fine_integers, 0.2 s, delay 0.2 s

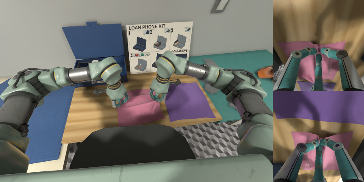R 425 -137 37, -1 5 -100, -90 43 3, 0, tips 0 -4 147, 10 7 147, -4 4 148. L 408 62 37, 0 -5 -100, 82 57 -3, 11, tips 0 16 146, 11 -7 144, -11 -6 145. Base. Head -4 53. Camera 100 -6 547, 60 -4 -80, -7 -100 0
42484,-13749,3740,-16687,26360,753,0,0,-446,14666,968,673,14686,-425,364,14768,40795,6197,3718,14471,27565,-720,1100,0,1557,14556,1066,-726,14395,-1064,-562,14485,0,0,0,-683,9269

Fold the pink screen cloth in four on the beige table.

42475,-13750,3735,-16687,26361,754,5314,0,2782,12031,-2973,-1685,10728,3615,-2099,10301,40775,6217,3683,14470,27566,-722,4971,0,3349,14613,2817,-1721,14633,-2863,-1618,14653,-10,-9,-5,-704,9268
